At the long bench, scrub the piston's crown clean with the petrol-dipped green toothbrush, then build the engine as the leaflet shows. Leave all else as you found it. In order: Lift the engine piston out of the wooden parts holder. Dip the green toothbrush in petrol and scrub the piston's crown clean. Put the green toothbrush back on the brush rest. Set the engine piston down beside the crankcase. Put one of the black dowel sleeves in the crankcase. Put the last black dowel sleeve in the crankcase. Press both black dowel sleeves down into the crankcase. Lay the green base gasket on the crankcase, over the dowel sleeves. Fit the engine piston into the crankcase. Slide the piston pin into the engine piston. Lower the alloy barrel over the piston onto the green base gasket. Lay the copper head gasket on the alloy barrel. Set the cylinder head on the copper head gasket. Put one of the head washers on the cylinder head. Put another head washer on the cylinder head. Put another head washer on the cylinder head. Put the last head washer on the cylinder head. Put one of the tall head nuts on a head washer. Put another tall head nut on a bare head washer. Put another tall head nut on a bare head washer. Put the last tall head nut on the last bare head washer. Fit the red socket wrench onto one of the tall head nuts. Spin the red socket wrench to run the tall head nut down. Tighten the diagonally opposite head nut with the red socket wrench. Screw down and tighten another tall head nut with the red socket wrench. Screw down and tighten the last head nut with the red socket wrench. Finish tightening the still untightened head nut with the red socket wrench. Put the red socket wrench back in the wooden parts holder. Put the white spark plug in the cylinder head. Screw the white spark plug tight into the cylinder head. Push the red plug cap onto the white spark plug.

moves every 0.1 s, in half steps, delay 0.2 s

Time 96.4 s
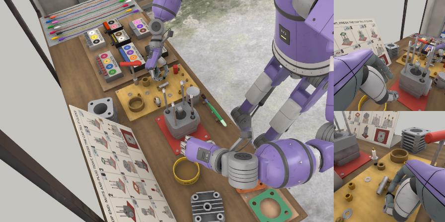C553 R473719456542582461432501427001t517535607i519556608m506544568r490541560e508636536 L507685355501578563597514481029t515475625i521431625m504432625r487431622e599665340

hold
hold
R500504500
R500508500
R500508500
hold
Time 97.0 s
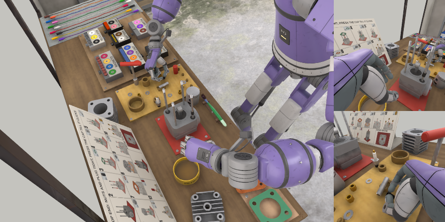C553 R473720456544580460432501427001t517535607i519556608m506544568r490541560e508638536 L507685355501578563597514481029t515475625i521431625m504432625r487431622e599665340

hold
hold
Rm499499500r500500501
hold
hold
Rm500499500
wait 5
Rm500500502
hold
Rm500500502
Rm500500502
Rm500500502
Rm500500502
